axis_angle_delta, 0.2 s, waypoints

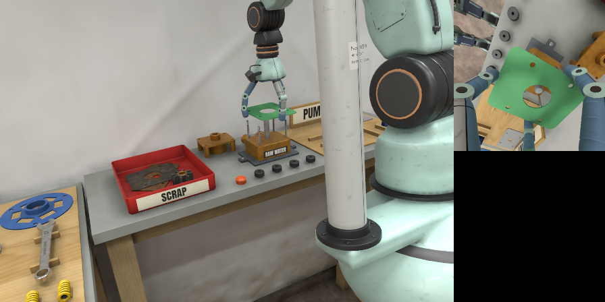R 402 39 134, -1 0 -100, 100 -1 -1, 117, tips 0 -61 148, 61 33 148, -61 33 148. Base. Camera -411 515 408, 86 -35 -38, -41 -91 -9

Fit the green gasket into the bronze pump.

position: 0.0 0.4 -1.7; rotation: 0.96 -0.28 0.10 0.4; gripper: 10.2; thumb: 0.0 0.5 0.0; index: -1.6 -0.4 0.2; middle: 1.6 -0.5 0.2
base: 0.0 0.0 0.0
